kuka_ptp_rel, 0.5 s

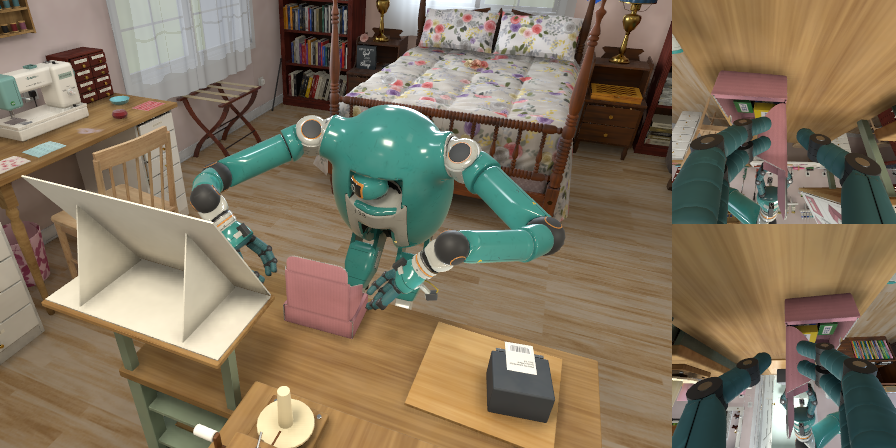R joints 72 60 -29 92 104 -78 -140, 559 -146 139, 5 68 -73, -100 4 -3, 26, tips 0 -22 145, 12 21 147, -12 21 147. L joints 73 66 -36 100 105 -69 -132, 541 136 137, 10 -66 -74, 99 11 3, 26, tips 0 22 145, 12 -21 147, -12 -21 147. Torso joints 403. Base. Camera 1393 394 884, -79 -33 -52, -39 92 1

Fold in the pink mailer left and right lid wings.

R: PTP_REL {A1 3.48, A2 -4.60, A3 -2.30, A4 -4.85, A5 0.93, A6 -4.01, A7 -4.69}
R: GRIP(35.4)
R: SET_thumb({thumb_x 0.0, thumb_y -3.9, thumb_z 0.5})
R: SET_index({index_x 0.0, index_y 4.0, index_z 0.0})
R: SET_middle({middle_x 0.0, middle_y 4.5, middle_z 0.0})
L: PTP_REL {A1 4.13, A2 -4.29, A3 -2.89, A4 -5.35, A5 2.18, A6 -4.10, A7 -5.00}
L: GRIP(35.4)
L: SET_thumb({thumb_x 0.0, thumb_y 4.4, thumb_z -0.8})
L: SET_index({index_x 0.0, index_y -4.0, index_z 0.0})
L: SET_middle({middle_x 0.0, middle_y -4.5, middle_z 0.0})
SET_torso({t1 1.1})
